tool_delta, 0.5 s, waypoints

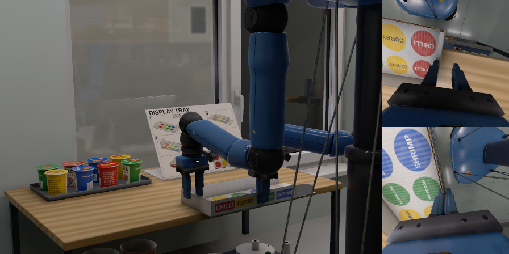R 227 512 1731, 0 100 0, 54 0 -84, 6. L 0 475 1676, 1 100 2, -84 2 -53, 34. Base. Camera 1357, 0 16 99, 100 2 0

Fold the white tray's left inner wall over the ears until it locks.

R501498498500500501524 L500500510497501500499 B500500500
